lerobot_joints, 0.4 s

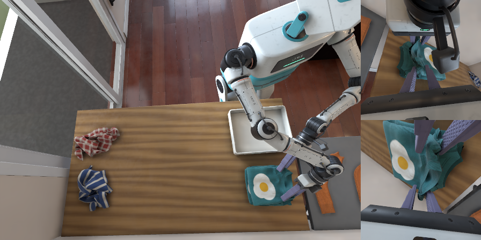R joints 80 4 -90 47 42 -95 -125, 667 -213 874, 32 -61 -73, 28 79 -54, 30. L joints 66 15 -88 91 35 -34 93, 542 -166 876, 48 -70 -52, -24 -68 69, 30. Torso joints 338. Base. Camera 434 -586 1899, -30 5 -95, 38 92 -7
{"right_j1.pos": 79.5, "right_j2.pos": 4.3, "right_j3.pos": -90.3, "right_j4.pos": 47.0, "right_j5.pos": 41.6, "right_j6.pos": -94.9, "right_j7.pos": -125.4, "right_grip.pos": 23, "left_j1.pos": 66.0, "left_j2.pos": 14.8, "left_j3.pos": -87.8, "left_j4.pos": 90.5, "left_j5.pos": 34.9, "left_j6.pos": -33.7, "left_j7.pos": 92.8, "left_grip.pos": 23, "t1.pos": 338.4, "forward.pos": 0.0, "left.pos": 0.0, "turn_left.pos": 0.0}

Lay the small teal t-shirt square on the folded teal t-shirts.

{"right_j1.pos": 80.9, "right_j2.pos": 1.3, "right_j3.pos": -89.5, "right_j4.pos": 46.0, "right_j5.pos": 42.0, "right_j6.pos": -97.5, "right_j7.pos": -125.2, "right_grip.pos": 23, "left_j1.pos": 67.0, "left_j2.pos": 19.8, "left_j3.pos": -87.4, "left_j4.pos": 95.0, "left_j5.pos": 37.1, "left_j6.pos": -33.7, "left_j7.pos": 91.6, "left_grip.pos": 23, "t1.pos": 338.5, "forward.pos": 0.0, "left.pos": 0.0, "turn_left.pos": 0.0}
